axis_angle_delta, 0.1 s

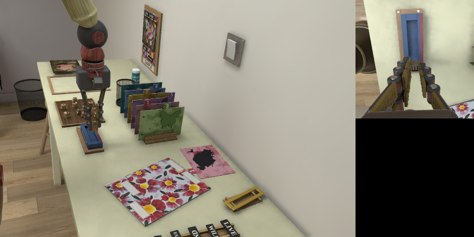R 466 106 91, 0 1 -100, 100 2 0, 15. Camera 297 -796 596, 41 79 -46, 91 -40 11

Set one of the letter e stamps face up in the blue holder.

position: 0.0 0.0 -0.4; rotation: -0.10 -0.83 0.55 0.3; gripper: 1.0
